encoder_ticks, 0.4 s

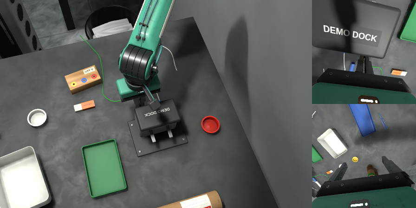R joints 96 18 -83 103 -82 97 -94, 500 8 1080, 0 0 -100, 0 -100 0, 110. L joints 102 105 -120 125 75 -76 37, 334 526 868, 3 2 -100, 25 -97 -1, 4. Torso joints 634. Camera 772 516 1765, -43 6 -90, 6 100 4
3144,2257,1104,3225,1115,3156,977,110,3207,3240,682,3470,2902,1186,2474,4,634

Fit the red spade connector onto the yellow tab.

3143,2256,1103,3220,1115,3156,974,110,3208,3222,682,3456,2899,1203,2473,0,634
